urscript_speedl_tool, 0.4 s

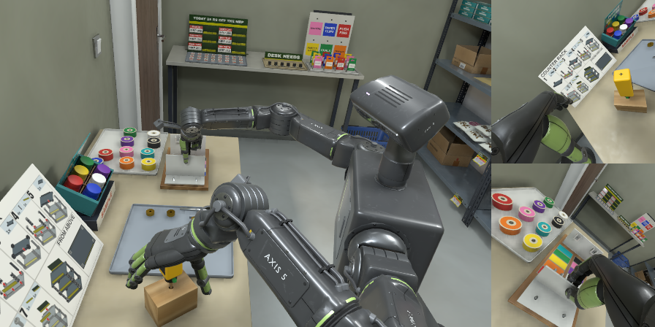R -150 705 1218, 0 100 -2, -10 2 99, 0, tips 15 39 124, 24 52 125, 7 51 125, -10 43 56, -22 42 51. L -77 522 480, 0 100 0, 98 0 -22, 96, tips 15 12 123, 21 -106 124, 4 -106 125, -13 -107 122, -28 -104 102. Base. Camera 1652, 5 50 86, 100 -9 0

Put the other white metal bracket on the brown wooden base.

speedl(in_tool([0.000, -0.001, 0.017, 0.00, 0.00, 0.00]), a=5) # right
rq_move(255) # right
set_thumb([0.000, 0.000, 0.000]) # right
set_index([0.000, 0.000, 0.000]) # right
set_middle([0.000, 0.000, 0.000]) # right
set_ring([0.000, 0.000, 0.000]) # right
set_little([0.000, 0.000, 0.000]) # right
speedl(in_tool([0.000, 0.000, 0.000, 0.00, 0.00, 0.00]), a=5) # left
rq_move(0) # left
set_thumb([0.000, 0.000, 0.000]) # left
set_index([0.000, 0.000, 0.000]) # left
set_middle([0.000, 0.000, 0.000]) # left
set_ring([0.000, 0.000, 0.000]) # left
set_little([0.000, 0.000, 0.000]) # left
set_base([0.000, 0.000, 0.000])
